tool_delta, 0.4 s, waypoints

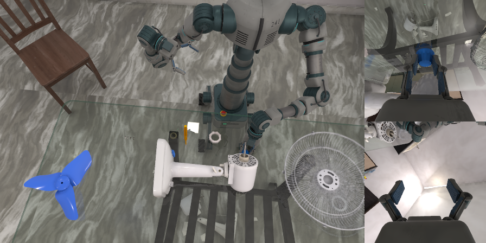R 19 798 657, 84 16 -52, 53 -42 73, 96. L 288 1176 409, -14 94 -32, 91 -1 -42, 33. Base. Camera 1204, -2 90 44, 100 2 0

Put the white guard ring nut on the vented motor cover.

R503497504499502497500 L500499494500500500490
